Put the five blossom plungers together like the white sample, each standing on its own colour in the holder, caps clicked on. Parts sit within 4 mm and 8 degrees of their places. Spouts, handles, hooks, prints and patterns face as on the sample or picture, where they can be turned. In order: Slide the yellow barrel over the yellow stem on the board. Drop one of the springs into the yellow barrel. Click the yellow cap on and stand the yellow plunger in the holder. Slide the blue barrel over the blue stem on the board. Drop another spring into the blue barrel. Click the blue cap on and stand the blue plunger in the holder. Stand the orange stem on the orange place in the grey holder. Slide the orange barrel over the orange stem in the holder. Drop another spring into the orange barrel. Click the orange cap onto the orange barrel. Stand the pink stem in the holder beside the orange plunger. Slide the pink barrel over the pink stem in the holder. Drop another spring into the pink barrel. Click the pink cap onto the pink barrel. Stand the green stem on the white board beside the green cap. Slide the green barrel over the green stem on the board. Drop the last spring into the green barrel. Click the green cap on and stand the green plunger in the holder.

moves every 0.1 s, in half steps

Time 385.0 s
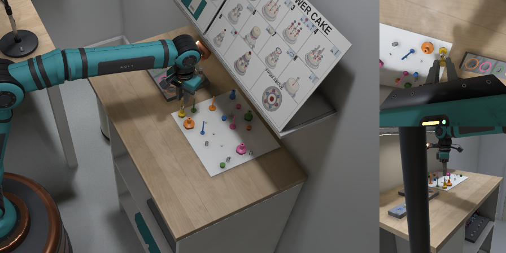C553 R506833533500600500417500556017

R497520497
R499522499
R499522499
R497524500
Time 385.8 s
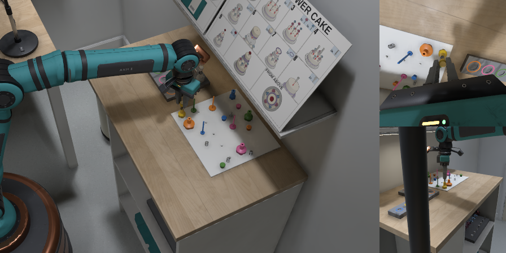C553 R506837533501600500417501556017

R500518500
R500508500
hold
hold
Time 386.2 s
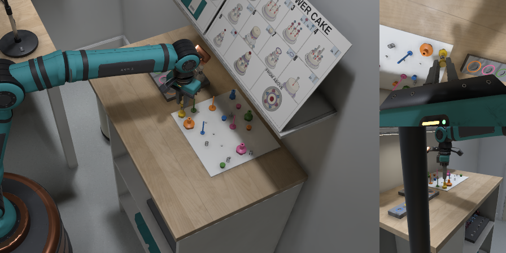C553 R506837533500600500417500556017

hold
R497484500
R494464506
R483446531
R466438562
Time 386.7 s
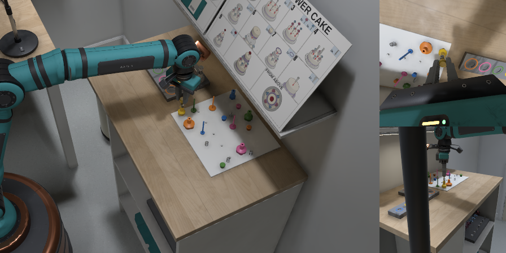C553 R505832535500600500417500556017

R452450594
R444466611
R441480619
R438488622
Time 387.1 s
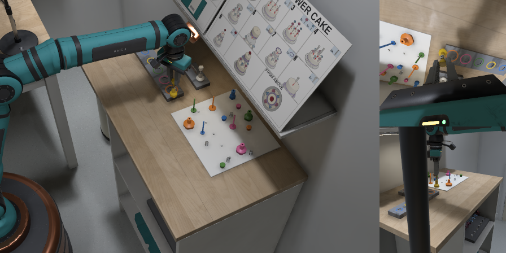C553 R497827552500600499417501556017

R440492623501498501500
R440496623
R440498623
R438502622
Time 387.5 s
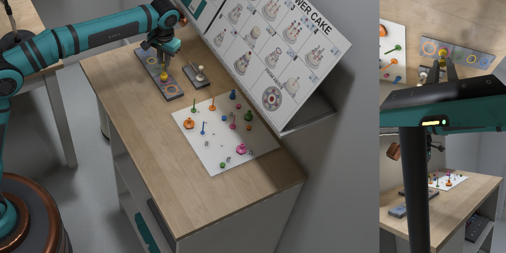C553 R487826573500600500417500555017

R438504622501498499500
R441506616
R450508602
R458510582
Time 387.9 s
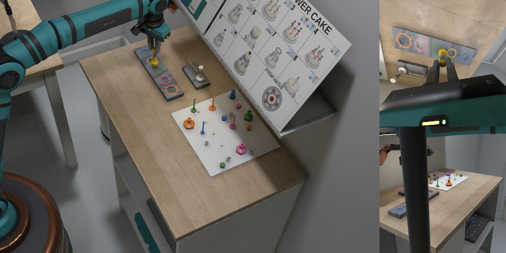C553 R479828591501600500416501554017

R471512555
R482512533
R492508514
hold
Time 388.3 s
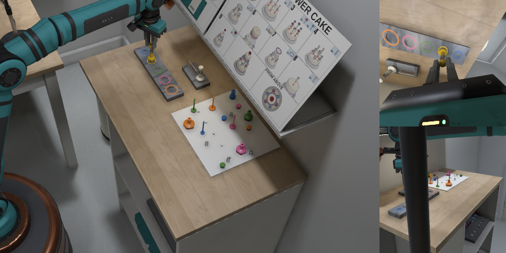C553 R476830597501600500416500555017

hold
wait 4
R499494496
hold
hold
